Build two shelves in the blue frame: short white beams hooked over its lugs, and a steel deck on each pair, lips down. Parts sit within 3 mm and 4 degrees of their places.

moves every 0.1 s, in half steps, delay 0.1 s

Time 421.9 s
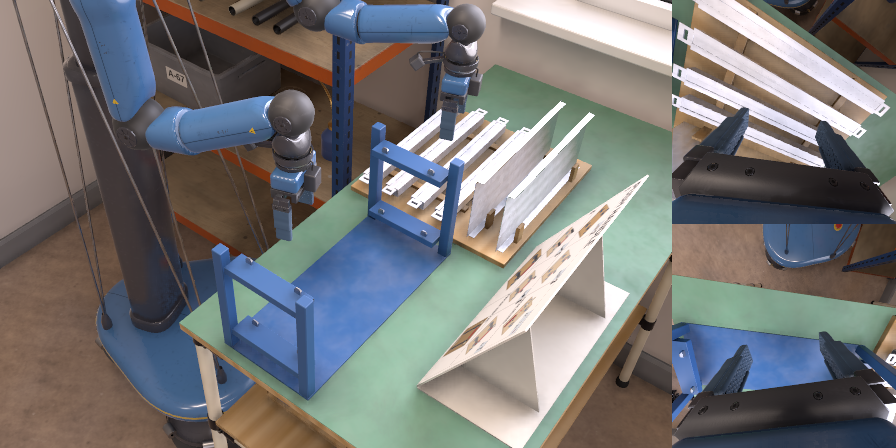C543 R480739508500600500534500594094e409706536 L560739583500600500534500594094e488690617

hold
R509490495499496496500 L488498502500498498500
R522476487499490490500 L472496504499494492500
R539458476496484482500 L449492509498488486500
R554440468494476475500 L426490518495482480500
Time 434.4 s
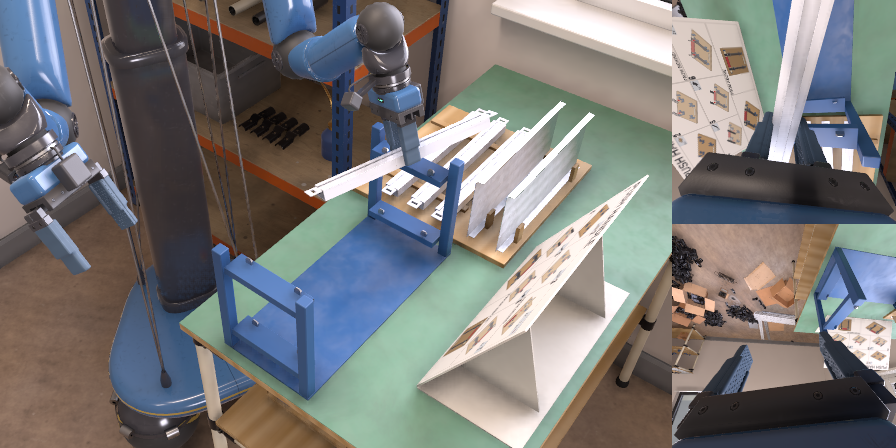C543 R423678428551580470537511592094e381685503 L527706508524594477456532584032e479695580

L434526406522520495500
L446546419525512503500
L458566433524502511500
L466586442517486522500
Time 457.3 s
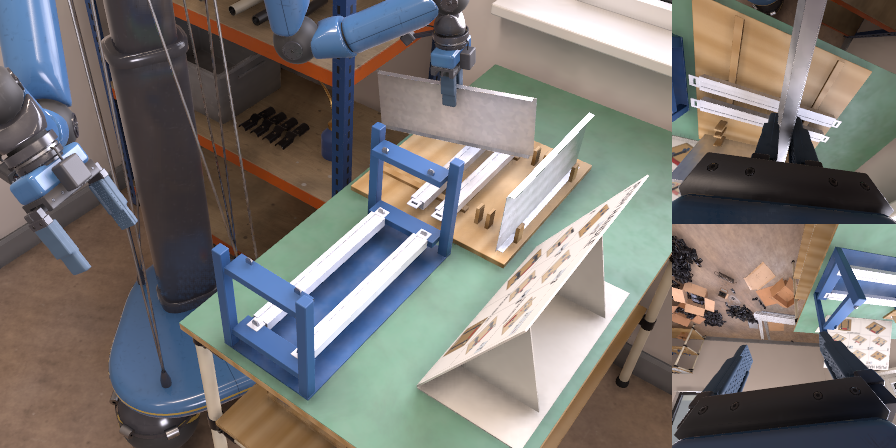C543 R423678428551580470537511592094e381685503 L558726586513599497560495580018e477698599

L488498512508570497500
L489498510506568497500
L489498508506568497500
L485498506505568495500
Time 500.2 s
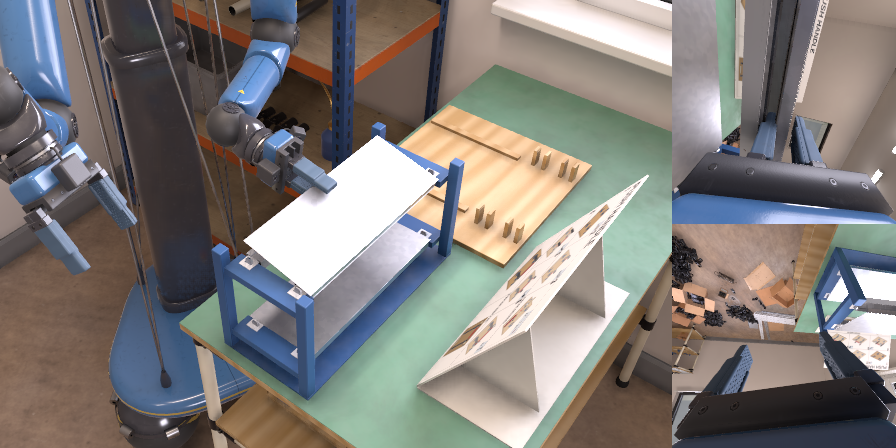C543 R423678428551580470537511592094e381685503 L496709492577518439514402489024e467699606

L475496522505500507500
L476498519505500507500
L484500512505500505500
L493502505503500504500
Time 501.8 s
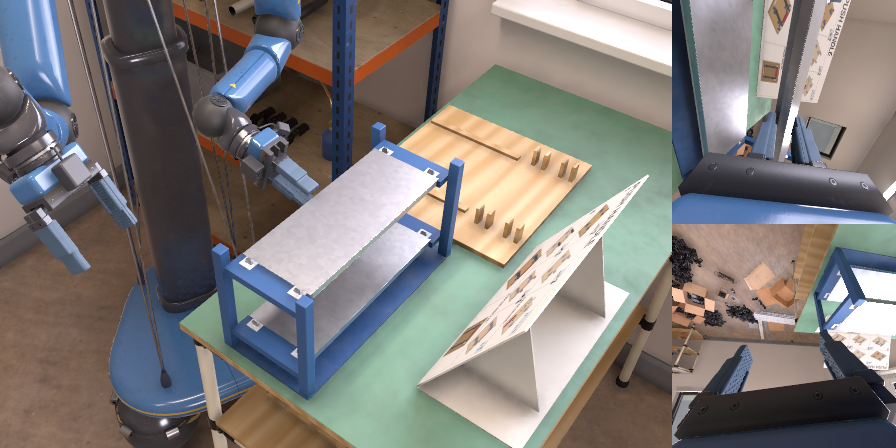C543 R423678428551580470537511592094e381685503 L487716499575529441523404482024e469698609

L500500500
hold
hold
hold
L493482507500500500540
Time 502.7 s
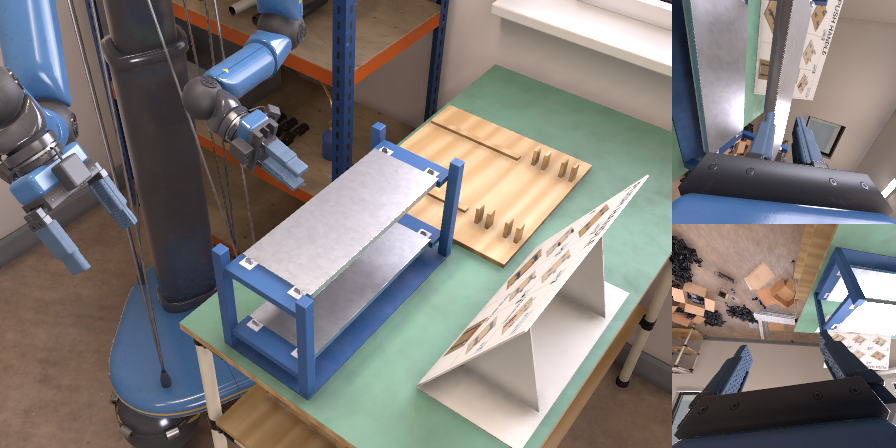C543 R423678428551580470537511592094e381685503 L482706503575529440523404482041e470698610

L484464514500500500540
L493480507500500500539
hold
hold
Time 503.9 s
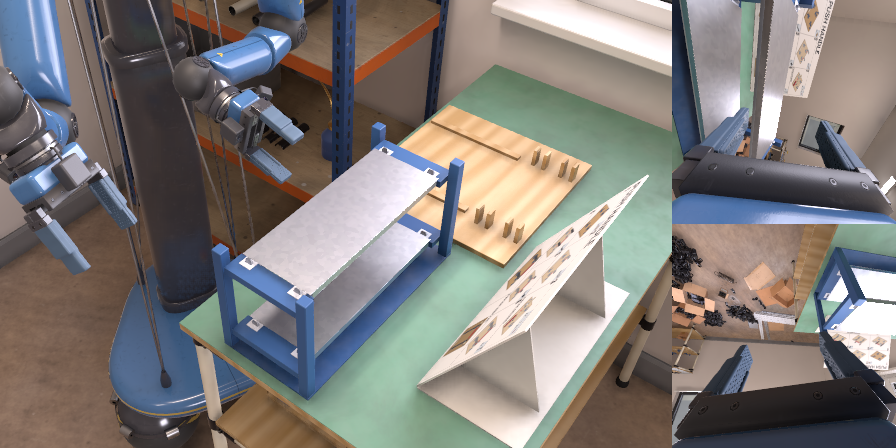C543 R423678428551580470537511592094e381685503 L480701504575529440523404482094e471698610

done
